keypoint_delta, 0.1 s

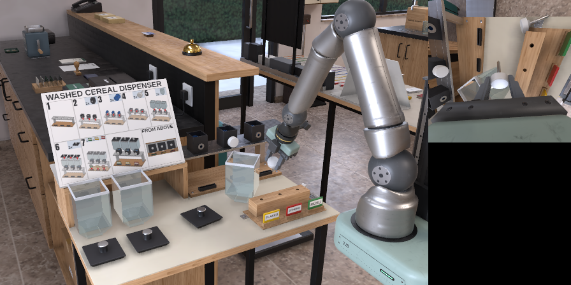R 202 651 1425, -20 90 39, 61 42 -67, 38. Base. Camera 809, 0 38 93, 100 0 0

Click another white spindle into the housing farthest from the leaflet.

R505504503504495505501489529 B500500500
